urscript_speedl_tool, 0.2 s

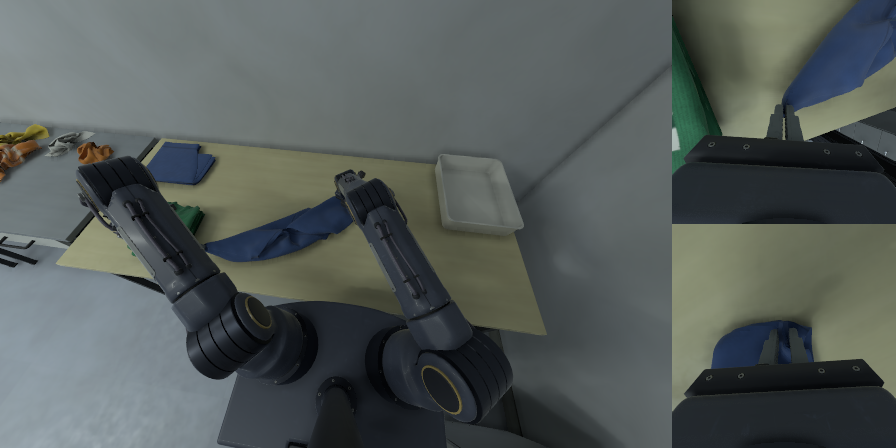R 70 800 592, 15 96 24, 84 0 -54, 15. L -497 744 363, 44 90 8, 87 -40 -29, 4. Base. Head 8 58. Camera 817, 0 85 53, 100 0 0

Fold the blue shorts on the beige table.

speedl(in_tool([-0.002, -0.001, 0.000, 0.00, 0.00, 0.00]), a=5) # right
rq_move(239) # right
speedl(in_tool([0.000, 0.000, 0.000, 0.00, 0.00, 0.00]), a=5) # left
rq_move(248) # left
set_base([0.000, 0.000, 0.00])
set_head([0.00, 0.00])
